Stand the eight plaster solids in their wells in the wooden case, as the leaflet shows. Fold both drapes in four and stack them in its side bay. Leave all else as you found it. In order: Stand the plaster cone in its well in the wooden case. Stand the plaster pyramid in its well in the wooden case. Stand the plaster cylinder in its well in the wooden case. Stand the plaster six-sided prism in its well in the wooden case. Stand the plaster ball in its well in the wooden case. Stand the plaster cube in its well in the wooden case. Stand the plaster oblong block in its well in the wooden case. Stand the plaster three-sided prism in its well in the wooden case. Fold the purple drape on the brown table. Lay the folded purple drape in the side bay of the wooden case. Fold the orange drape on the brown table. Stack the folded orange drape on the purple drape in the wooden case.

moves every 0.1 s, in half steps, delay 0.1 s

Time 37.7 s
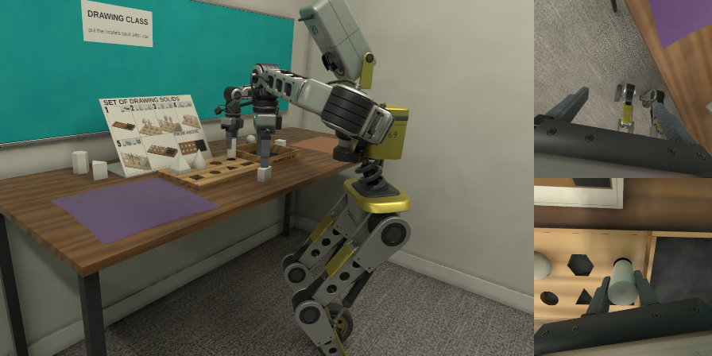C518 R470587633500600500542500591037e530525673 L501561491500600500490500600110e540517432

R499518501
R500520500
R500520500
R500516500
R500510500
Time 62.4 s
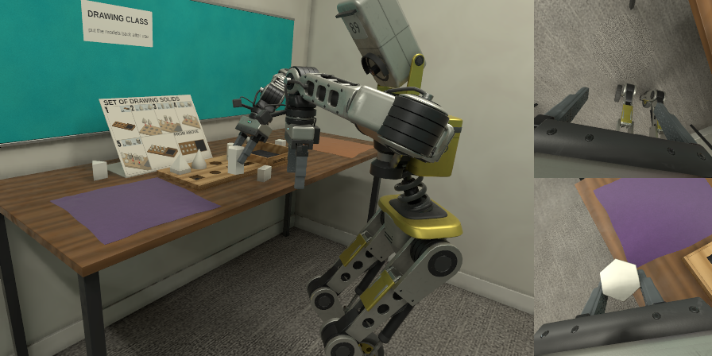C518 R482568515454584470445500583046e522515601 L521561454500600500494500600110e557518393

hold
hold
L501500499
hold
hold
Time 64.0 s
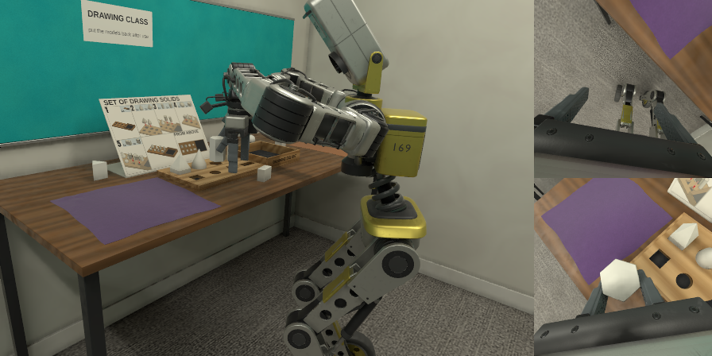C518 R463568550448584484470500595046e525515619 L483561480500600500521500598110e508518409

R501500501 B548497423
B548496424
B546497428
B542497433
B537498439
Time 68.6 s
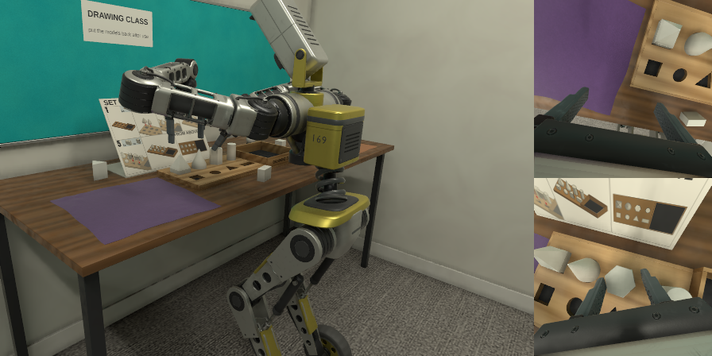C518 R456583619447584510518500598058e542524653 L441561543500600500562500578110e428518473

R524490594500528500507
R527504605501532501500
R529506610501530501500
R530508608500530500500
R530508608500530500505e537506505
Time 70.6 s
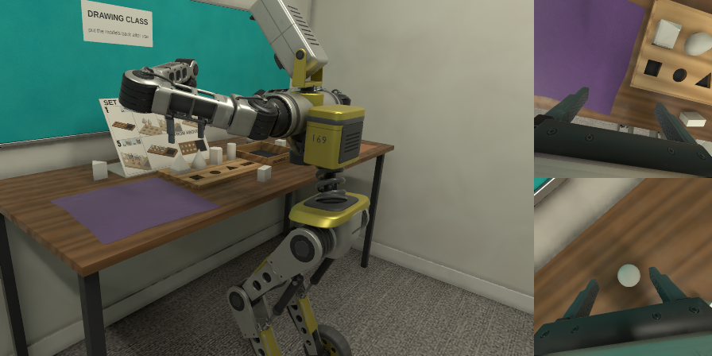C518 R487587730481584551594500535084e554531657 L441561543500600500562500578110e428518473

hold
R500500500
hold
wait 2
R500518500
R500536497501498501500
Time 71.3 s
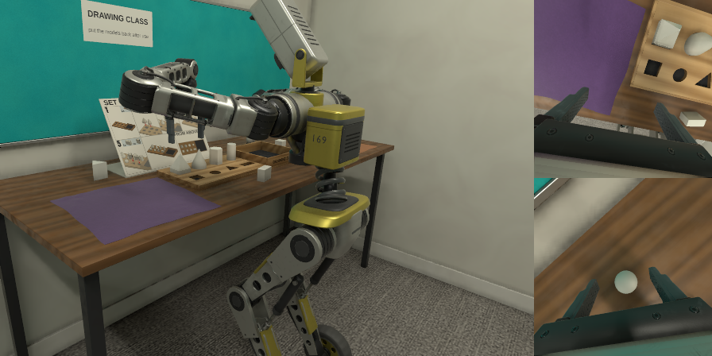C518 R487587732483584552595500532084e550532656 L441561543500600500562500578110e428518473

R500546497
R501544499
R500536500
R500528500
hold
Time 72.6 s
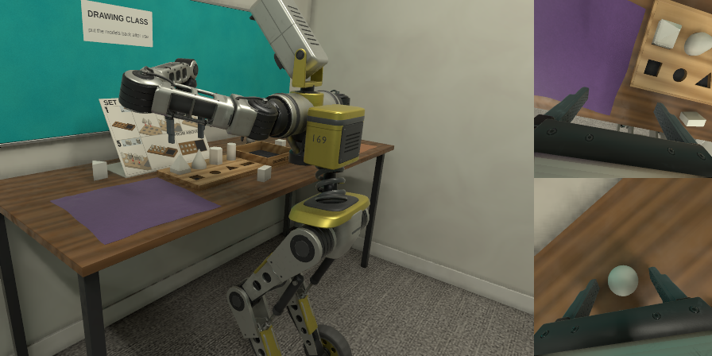C518 R488599732482583552594500533082e550538656 L441561543500600500562500578110e428518473

R500500500500500500460
R500500500500500500490
R500484500500500500490
R500456500500500500490e506472503
R498430490
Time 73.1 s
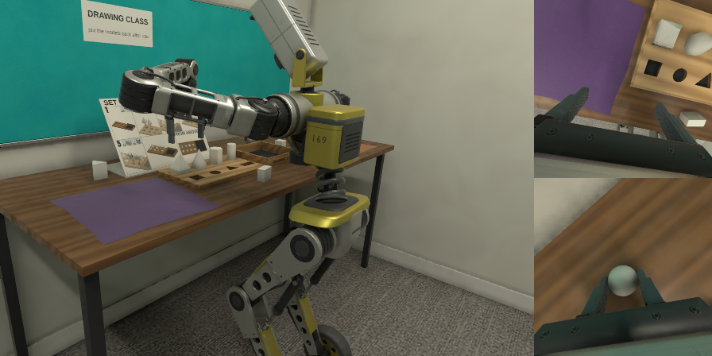C518 R488598732482583552594500533046e550537656 L441561543500600500562500578110e428518473

R495416473
R490426452500492500500
R482450426499476499500
R479472409499468499500
R476482397499466501500e550482500
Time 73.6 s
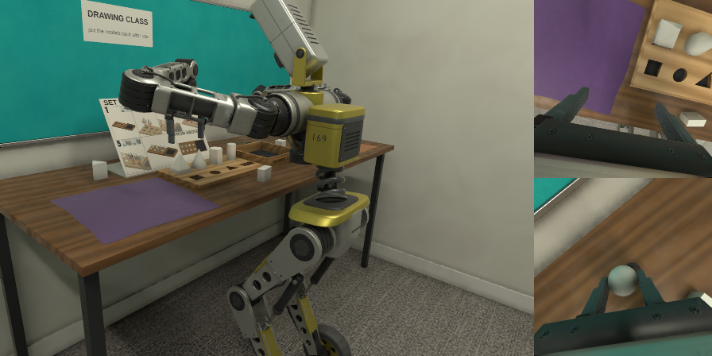C518 R485580722478583550591500541046e559527657 L441561543500600500562500578110e428517473

R476486392499468501500
R476488389499468499500
R474488390499468499500
R476490389500468500500
R476492389500468500500e510490498
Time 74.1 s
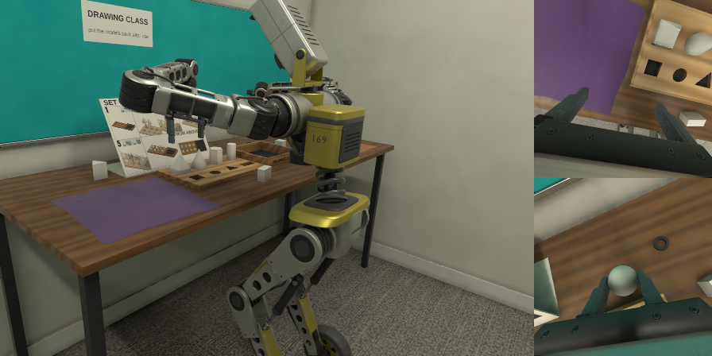C518 R479575693464584541575500566046e570524657 L441561543500600500562500578110e428518473

R476494389497468500500e501488499
R476496389497468500500e493492499
R476498389500468500500e484494499
R476498389500468500500e479492499
R476500389500466500500
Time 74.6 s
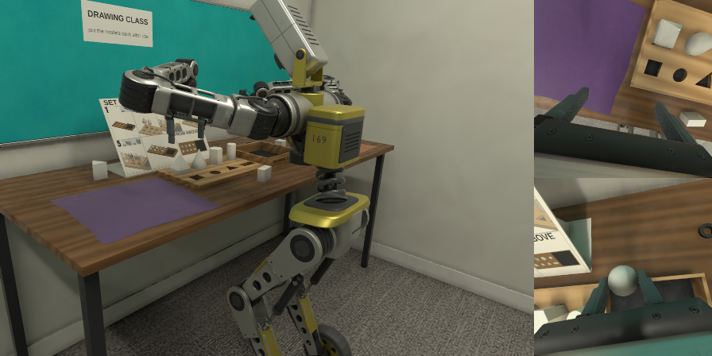C518 R473574662453584529552500585046e569522657 L441562543500600500562500578110e428518473

R478502389500466500500
R478506389499466499500
R478508389497464500500
R478510389499464501500e453492494
R478510389500466500500
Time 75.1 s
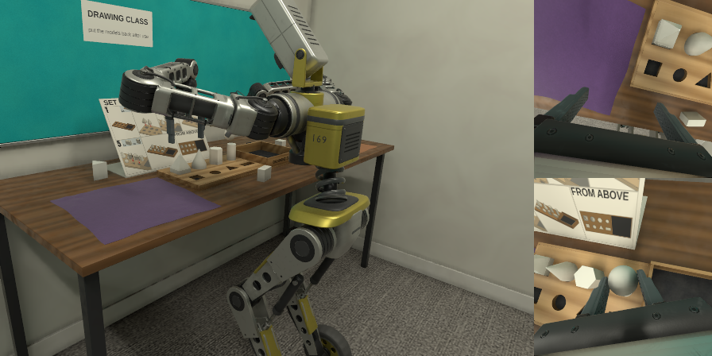C518 R466575632447584512522500597046e560521656 L441561543500600500562500578110e428518473

R478510389500466500500
R480514390500464500500
R480512390500464500500e432500482
R483512396500466500500e434500479
R483514407499466501500e441504478
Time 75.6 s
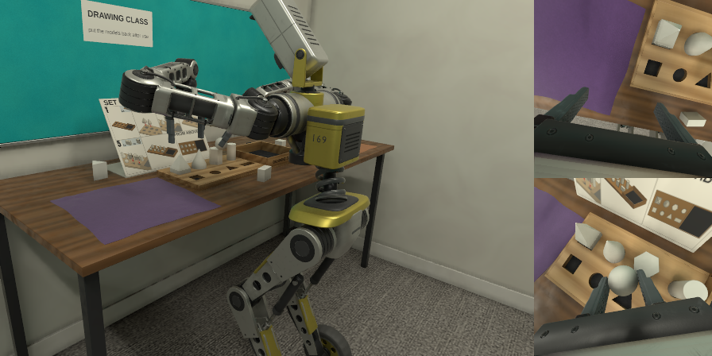C518 R461578602446584494489500599046e543520653 L441561543500600500562500578110e428518473

R487524427497468500500e454512482
R493542449499476499500e464520485
R498552473500486500500
R498550490
R500536497500498500500
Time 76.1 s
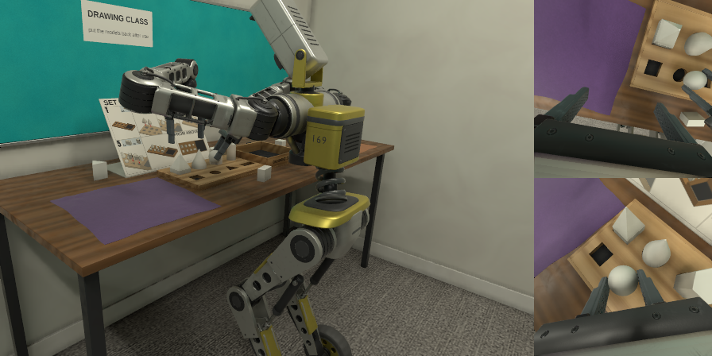C518 R458587584449584481465500594046e531524648 L441562543500600500562500578110e428518473

R500516500
hold
hold
R501506501
R503514503
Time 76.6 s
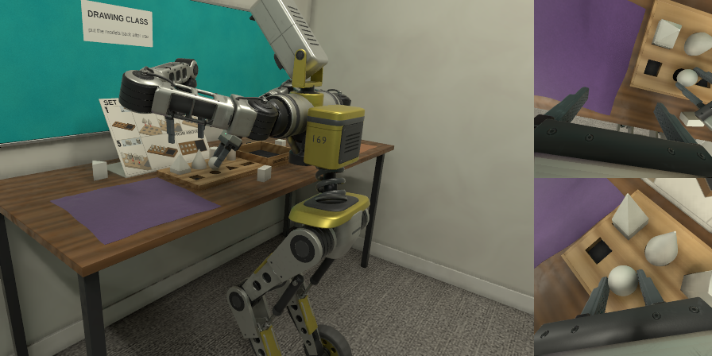C518 R458592584449584480464500593046e530527648 L441561543500600500562500578110e428518473

R503518503
R501518501
R500520500
R499518499
R500510500
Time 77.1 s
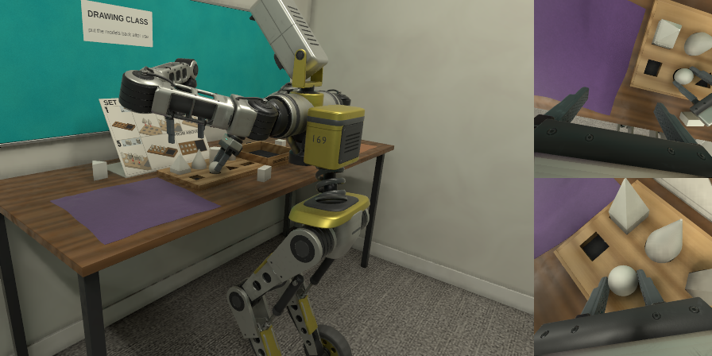C518 R458597584449584480464500593046e530531648 L441561543500600500562500578110e428518473

R500504500
R500500500
hold
R500500500500500500514 L497500497
L485502481500506500500
R500496500 L471506461500514500500
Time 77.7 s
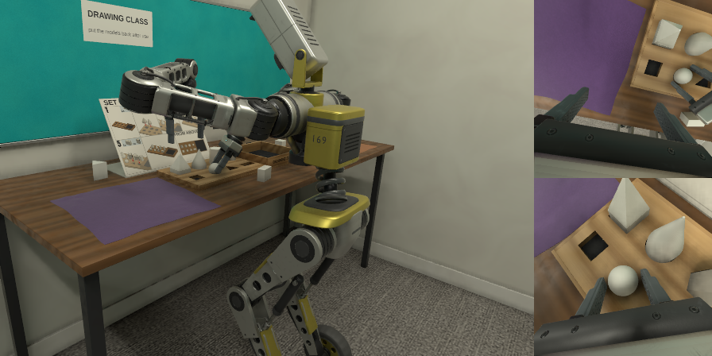C518 R458598584449584480464500593060e530531648 L440561542500600500563500578110e428518473

R500472500 L456508442500520500500
R503448506 L446508429500524500500
R512452525497508500500e530466512 L443508424500526500500
R521472547494518497500 L446508429500526500500
R526486557494528495500 L459508445499520501500
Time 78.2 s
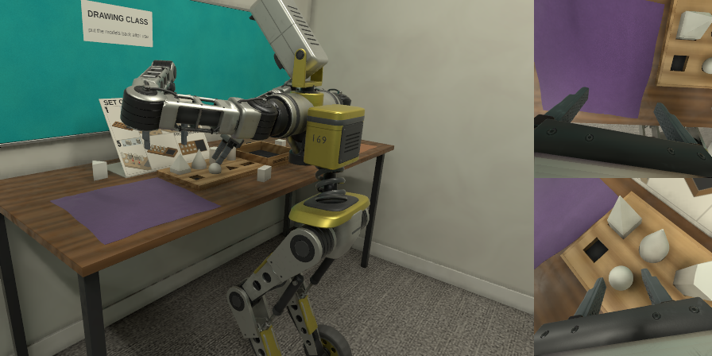C518 R460589588448584481469502595060e533526650 L427564525500600501577499563110e434525457

R526494557493534493503 L472506463499514501500
R527498559490536493500 L485502481
R532502566490536493500
R533502570491536492500e554500513
R533502570491536492500e554498510
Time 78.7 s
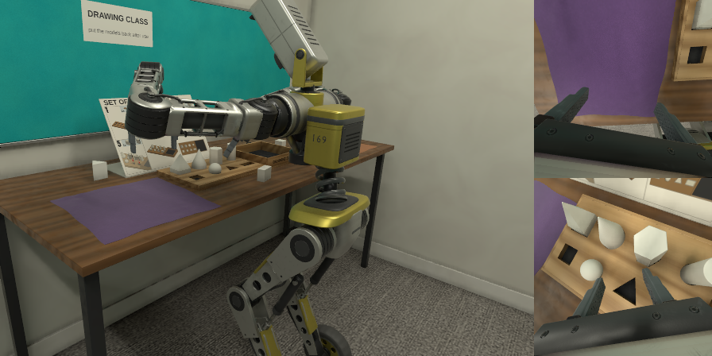C518 R468588605449586491501511599063e548526655 L422565518500600500583500556110e438528450

R533500567493536493500e557500510
R535502568493536493503e557502507
R535500571493536493500e552500503
R535500571491536492500
R535502568490534493500
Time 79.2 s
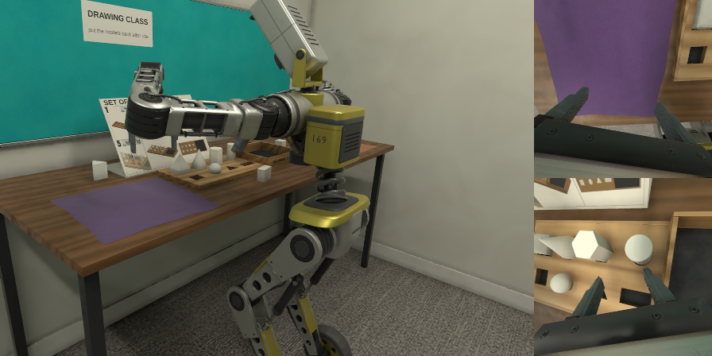C518 R477588624454589501535517592066e563526657 L422564518500600500582500557110e438528450

R533502570491536495500
R533502570493536493500
R535500568491536492503
R536500570491536492500
R535500568493536493500e532498495
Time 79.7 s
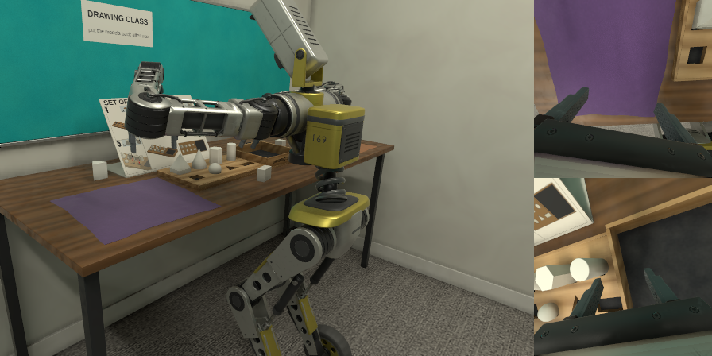C518 R487588643461592507565521573069e576528657 L422565518500600500582500557110e438528450

R535502568493536493500e527498495
R535500568493536493500e524500495
R536502567490536493500e521502495
R535502568490536493503e518498495
R535500568493536493500e514502497
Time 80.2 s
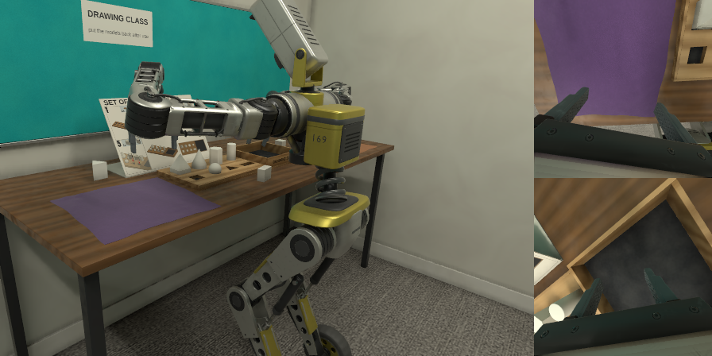C518 R496589661471595511587522545069e584528655 L422565518500600500582500557110e438528450

R536498567493534493500e511500497
R536502567491536492500
R535502568493536493500
R534500565493536493500
R537500565491536492503
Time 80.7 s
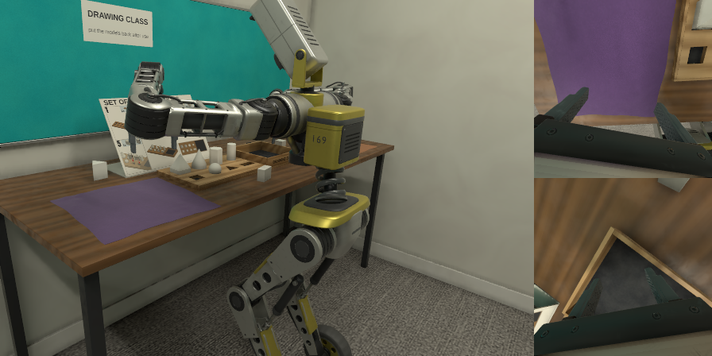C518 R506589680481597512598518512072e586528655 L422565518500600500582500557110e438528450

R534500565490534493500
R534502565491534495500
R536500567493536493500
R536500567493536493500
R534500565493536493500
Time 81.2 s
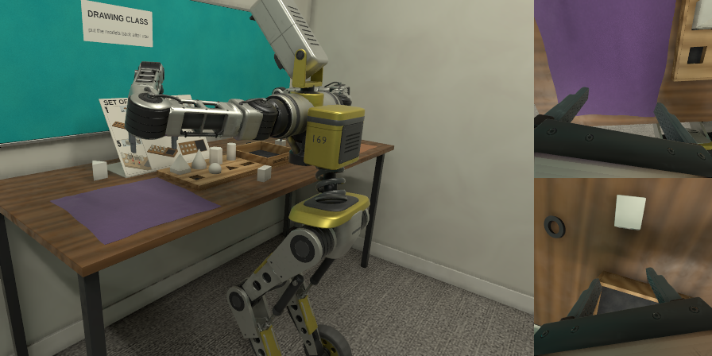C518 R516589698491599508597511477075e582529656 L422565518500600500582500557110e438528450

R534500565493536493500e459492508
R533500564493534493503
R533500561493532493500
R525502549494528495500
R518500533496520496500
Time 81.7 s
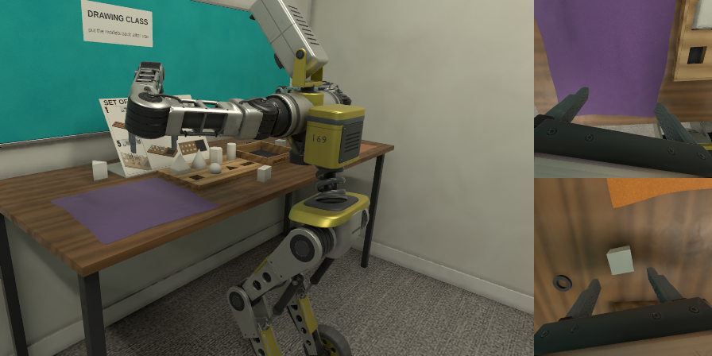C518 R525589715499600502585502447078e571528657 L422565518500600500582500557110e438528450

R509500517
R503500506501502499500
R501500501
hold
R501502501
R500516500500494500500
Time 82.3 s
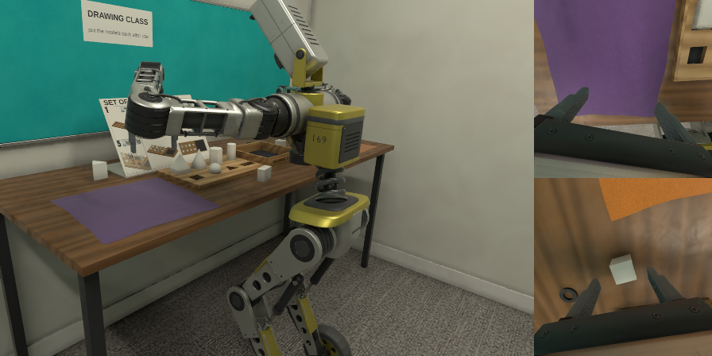C518 R526589718500600501581500442078e565529658 L422565518500600500582500557110e438528450

R501532499500490500500
R501540499500492500500
R501540499
R499534499500498500500
R499524499
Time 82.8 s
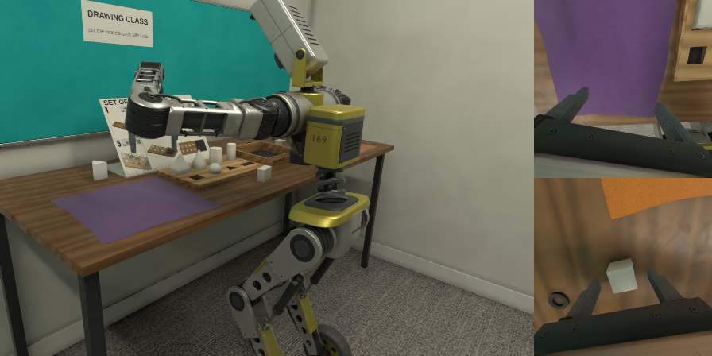C518 R527597718500600500584500446078e565533658 L422565518500600500582500557110e438528450

R500512500
hold
hold
R500500500500500500460
R500500500500500500460
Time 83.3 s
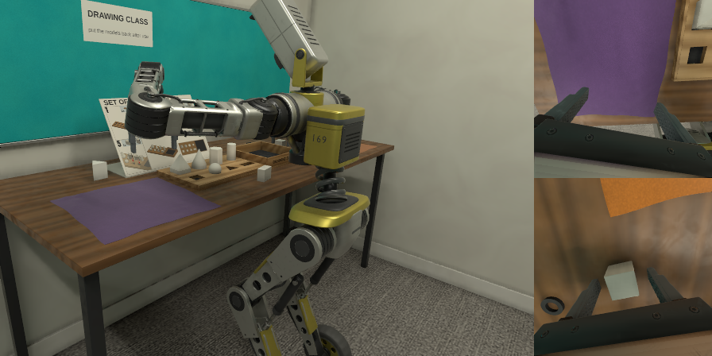C518 R527600718500600500585500447078e565534658 L422565518500600500582500557110e438528450

R500500500500500500460
R500500500500500500460
R500496500500500500490
R500472500500500500490
R499442499500500500490
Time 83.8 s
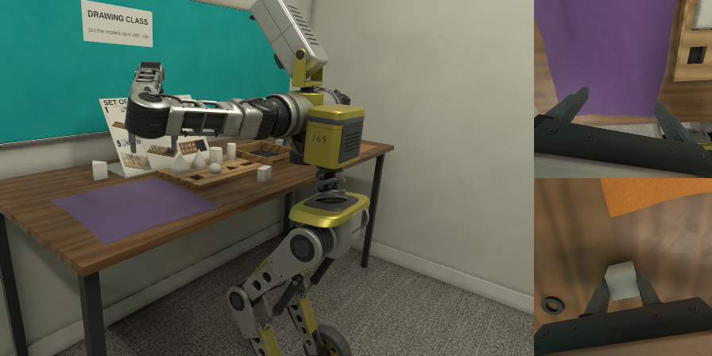C518 R527599718501600500585500447041e565534658 L422565518500600500582500557110e438528450

R491422486
R482418467499498501500e528460496
R467436442500486500500e535462495
R457460421500476500500
R451478409499474499500
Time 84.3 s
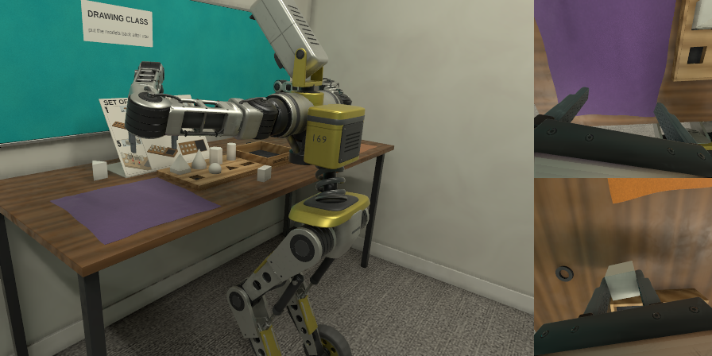C518 R521581709500600501588500453041e571526657 L422565518500600500582500557110e438528450

R449486405497476500500
R448490404499476501500
R448490404499476501500e499488499
R448490404499476499500
R446490405499476499500
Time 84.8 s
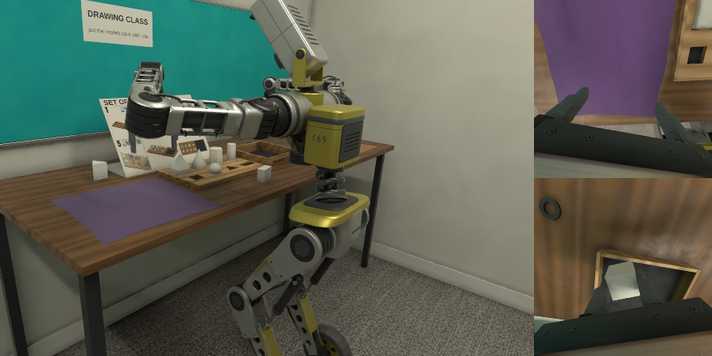C518 R508577683500600501597500474041e575523656 L422564518500600500582500557110e438528450

R446490405499476501500
R449492405499476501500
R449492405499478501500e460482498
R449494405499478499500
R448496407500476500500
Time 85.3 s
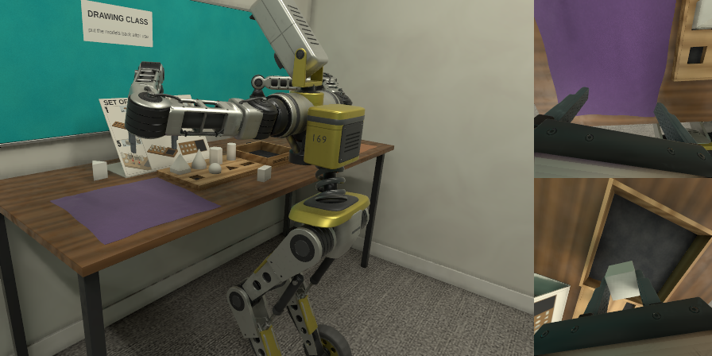C518 R493575657500600501600500496041e567520656 L422565518500600500582500557110e438528450

R446498405499476501500
R449498405499474501500
R449500405500474500500e430484484
R449502405500474500500
R448504407500474500500
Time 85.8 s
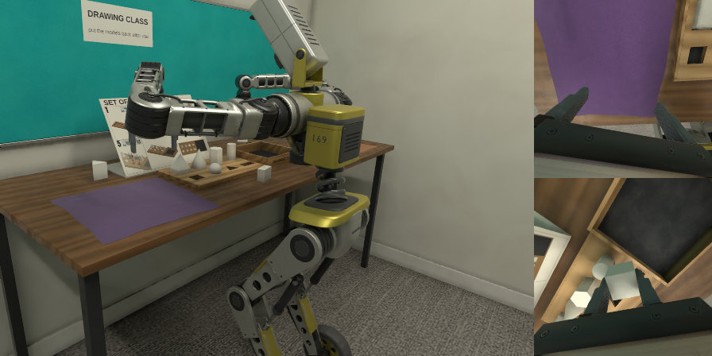C518 R479575631500600501598500520041e550516654 L422565518500600500582500557110e438528450

R448506407500474500500
R448506407499474501500
R449508405499472501500e422494457
R449510405500472500500
R448508407500474500500
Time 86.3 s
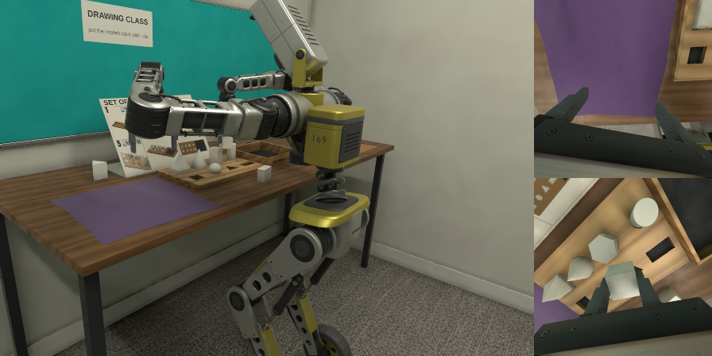C518 R465577605500600501590500544041e528515645 L422564518500600500582500557110e438528450

R448510407499474501500
R449510408499474501500
R451510407500472500500e436506428
R451510409500470500500
R454516415499470501500
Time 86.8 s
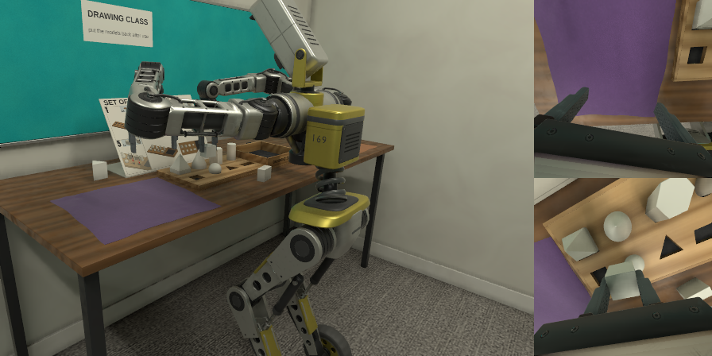C518 R451579580500600500575499566041e508517627 L422565518500600500582500557110e438528450

R466532437499476501500
R479548461500482503500
R490552482
R496544496500498500500
R499526501
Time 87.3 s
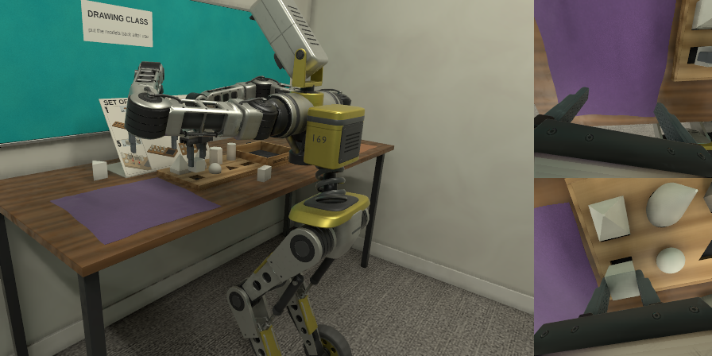C518 R444590567500600500563500577041e499524614 L422565518500600500582500557110e438528450

hold
hold
hold
R503506500
R503512500
R503516500
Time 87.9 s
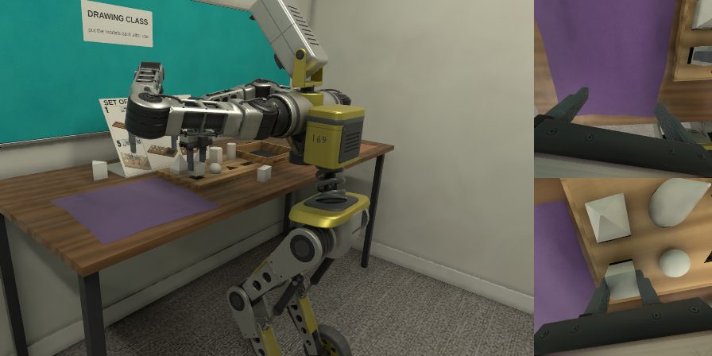C518 R445593567500600500563500577041e498527614 L422565518500600500582500557110e438528450

R501518501499502499500e500502500
R500520500
R500518500
R501512499
hold
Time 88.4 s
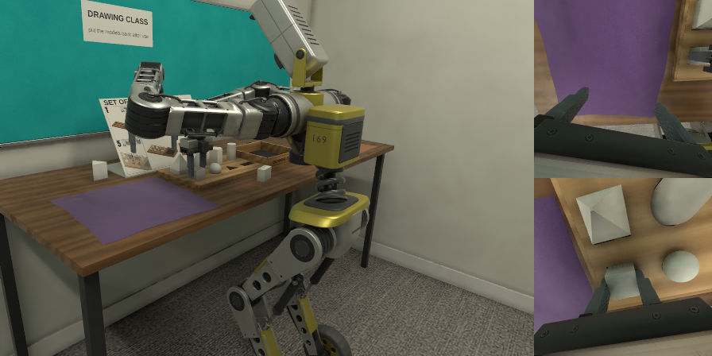C518 R445598567500600500564500577041e498528614 L422565518500600500582500557110e438528450

hold
hold
R500500500500500500513
hold
hold
hold
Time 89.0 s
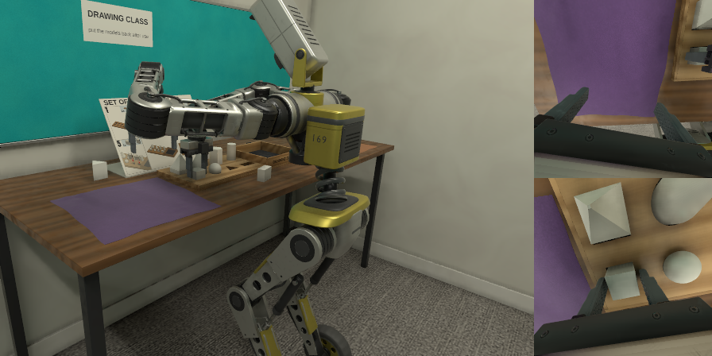C518 R445598567500600500564500577054e498529614 L422565518500600500582500557110e438528450

R500484500
R500458500
R510446504500496500500
R531456510500488500500
R540474513500478500500
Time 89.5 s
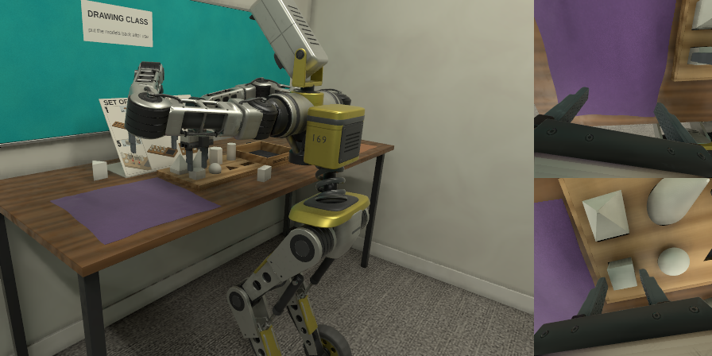C518 R446591567500600500563500578054e499525615 L422565518500600500582500557110e438528450

R534488510500470500500
R531496508500464500503
R531498508500464500500
R534500510500464500500e516494524
R536500512500462500500e519494526
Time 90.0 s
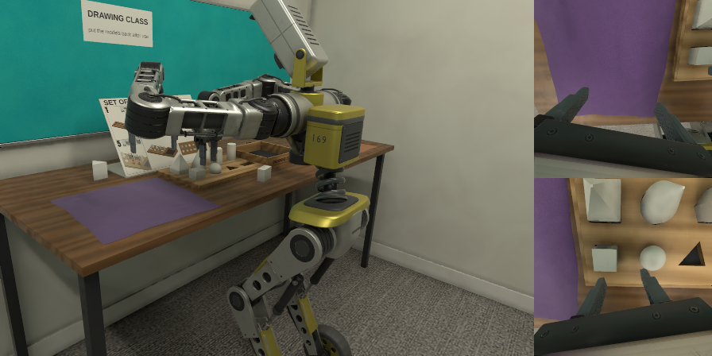C518 R455587570500600500539500592057e504523623 L422565518500600500582500557110e438528450

R539500512500462500500e521498528
R541500512501464499500e519496523
R543500513501464499503
R543502513499464499500
R543502513499464499500
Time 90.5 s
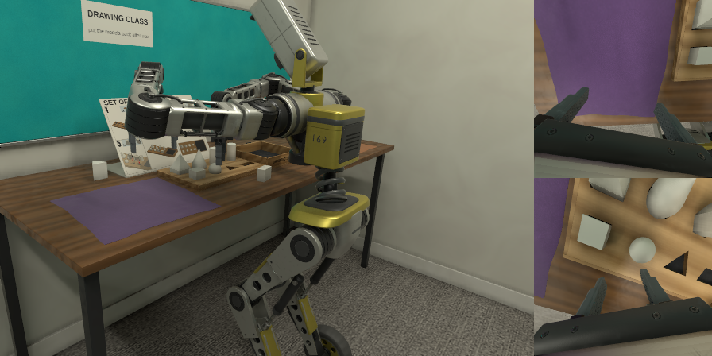C518 R466587573500600500505500600060e509521630 L422565518500600500582500557110e438528450

R543500513501464499500
R543500513501462499500
R541502512500462500500
R541502512500464500503
R543500513500464500500
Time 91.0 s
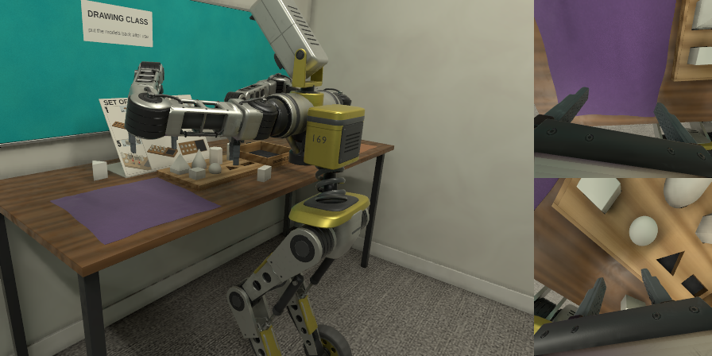C518 R478587577500600500469500595060e516522637 L422565518500600500582500557110e438528450

R543500513500464500500e526492519
R543502513500464500500
R543502513501464499500
R543500513501464499500
R541500512500464500500
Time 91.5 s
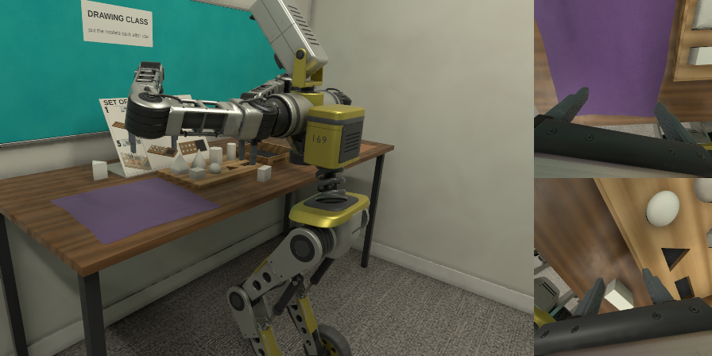C518 R490588580500600500439500579063e523521643 L422565518500600500582500557110e438528450

R541500512500462500500
R543502513500462497503
R541502512501464499500
R537500510500470500500
R529500508500478500500
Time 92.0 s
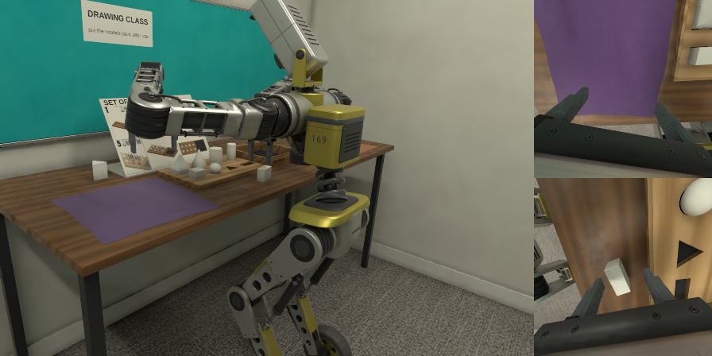C518 R501588584500600500415500553066e531522648 L422565518500600500582500557110e438528450

R517500505500486500500
hold
hold
hold
R499518499
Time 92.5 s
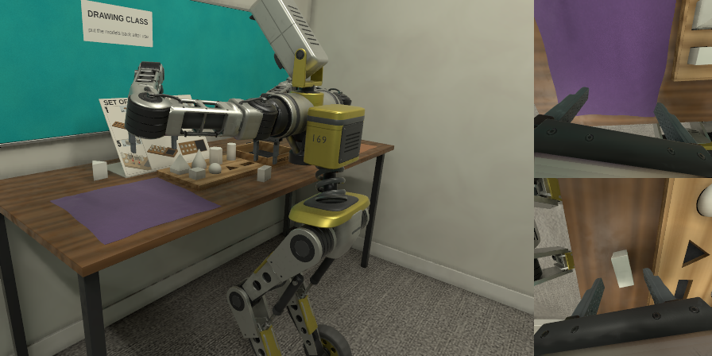C518 R505588585500600500410500543066e535523650 L422565518500600500582500557110e438528450

R497534500
R497540500499500499500
R500540500
R500534500
R500524500
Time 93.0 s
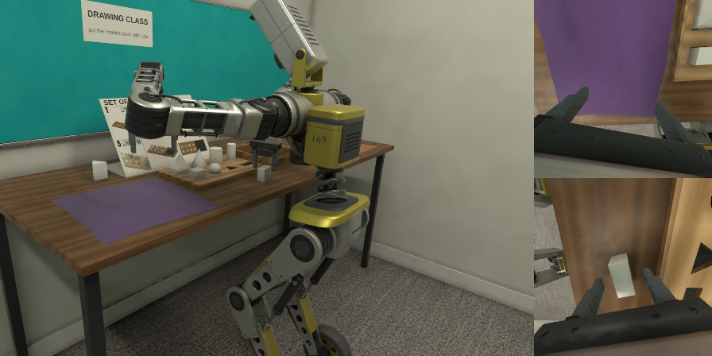C518 R505596585501600500410501543066e533528650 L422565518500600500582500557110e438528450

R500514500
hold
hold
R500498500500500500460
R500500500500500500460
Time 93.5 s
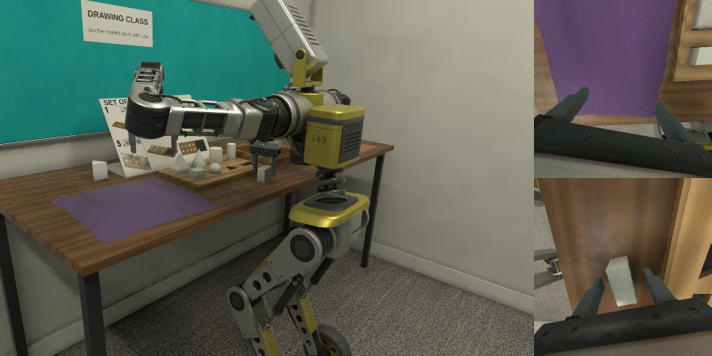C518 R505599585501600499410501543066e533530650 L422565518500600500582500557110e438528450

R500500500500500500460
R500500500500500500490
R500496500500500500490
R500478500500500500490e501478499
R497458506500502500500
